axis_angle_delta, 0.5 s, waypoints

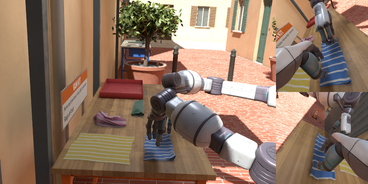R 790 -113 926, 0 2 -100, 27 96 2, 49, tips 21 23 153, 30 93 155, 6 93 155. L 866 33 925, 1 -2 -100, -27 96 -2, 49, tips 22 -23 153, 30 -93 155, 6 -93 155. Base. Camera 963 1219 1459, -1 -97 -26, -100 -1 4

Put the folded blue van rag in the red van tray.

right position: 0.2 2.2 -1.0; rotation: 0.01 -0.01 1.00 15.7; gripper: 5.0; thumb: 0.0 0.0 0.0; index: 0.0 0.0 0.0; middle: 0.0 0.0 0.0
left position: 2.2 -2.8 -0.9; rotation: 0.00 0.00 -1.00 16.2; gripper: 4.9; thumb: 0.0 0.0 0.0; index: 0.0 0.0 0.0; middle: 0.0 0.0 0.0
base: 0.0 0.0 0.0
